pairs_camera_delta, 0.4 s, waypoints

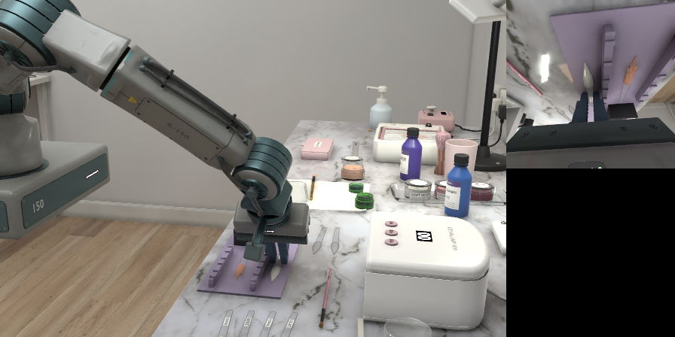R 42 145 999, 13 65 75, -98 -4 21, 8. Base. Camera 440, -1 -96 -28

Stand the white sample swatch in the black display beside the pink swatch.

position x=-73 y=-94 z=-8 rotation rx=-15.7 ry=-9.2 rz=-13.0 grip=-8 | base forward=+0 left=+0 turn_left=+0.0
